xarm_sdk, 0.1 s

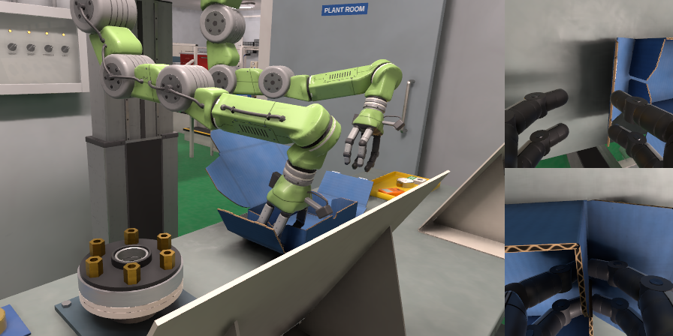R 554 -108 904, -28 0 -96, -1 -100 0, 0, tips 18 -8 143, 18 4 143, -18 7 142, -18 -5 141. L 544 265 1002, 1 -40 -92, 2 -92 40, 38, tips 18 27 147, 18 -27 146, -18 -27 147, -18 27 147. Base. Camera 999 -721 1269, -62 74 -27, 76 65 5
right.set_servo_cartesian([554.4, -108.3, 904.0, 180.0, 16.3, -0.4])
right.set_gripper_position(0)
right.move_thumb(17.9, -8.2, 143.4)
right.move_index(18.4, 4.3, 142.5)
right.move_middle(-18.4, 7.3, 142.3)
right.move_ring(-18.4, -4.8, 141.3)
left.set_servo_cartesian([543.5, 265.2, 1001.7, 156.2, 0.0, 1.4])
left.set_gripper_position(255)
left.move_thumb(18.3, 26.8, 146.6)
left.move_index(18.4, -27.1, 146.3)
left.move_middle(-18.4, -27.1, 146.6)
left.move_ring(-18.4, 27.0, 146.7)
base.move(0.0, 0.0, 0.0)

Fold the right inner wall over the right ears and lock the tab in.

right.set_servo_cartesian([551.1, -109.9, 889.3, 179.8, 16.5, -0.4])
right.move_thumb(18.6, 9.9, 132.7)
right.move_index(18.4, -21.4, 126.4)
right.move_middle(-18.4, -21.2, 126.1)
right.move_ring(-18.4, 21.6, 126.3)
left.set_servo_cartesian([546.0, 264.4, 969.6, 157.4, -0.1, 1.4])
left.set_gripper_position(235)
left.move_thumb(18.3, 26.2, 146.6)
left.move_index(18.4, -26.4, 146.3)
left.move_middle(-18.4, -25.3, 146.6)
left.move_ring(-18.4, 25.3, 146.8)
base.move(0.0, -0.1, 0.0)
